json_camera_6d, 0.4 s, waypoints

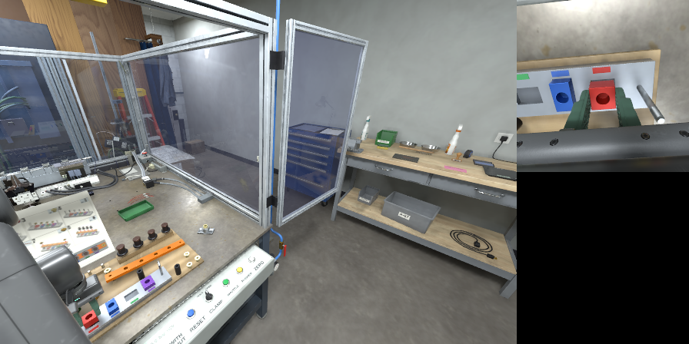R -518 442 593, 0 91 42, -67 31 -67, 31. Base. Camera 707, 0 -91 -42
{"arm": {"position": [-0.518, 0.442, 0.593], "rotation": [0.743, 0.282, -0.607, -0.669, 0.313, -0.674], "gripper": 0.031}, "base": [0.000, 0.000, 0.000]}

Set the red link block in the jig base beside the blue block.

{"arm": {"position": [-0.518, 0.451, 0.597], "rotation": [0.743, 0.284, -0.606, -0.669, 0.313, -0.674], "gripper": 0.021}, "base": [0.000, 0.000, 0.000]}
